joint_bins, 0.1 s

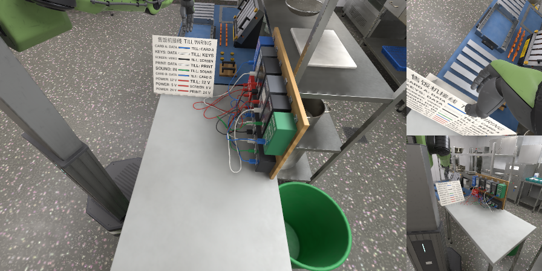R joints 62 -7 33 -88 -22, 655 -86 1117, -43 -22 -87, 77 41 -48, 35, tips 15 22 124, 21 72 125, 4 73 125, -12 74 122. Torso joints 931. Base. Camera -208 -735 1628, 52 31 -79, 54 -84 2

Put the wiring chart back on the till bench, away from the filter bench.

120 129 136 128 127 74 128 130 128 128 128 128 128 130 128 128 128 128 128 128 128 128
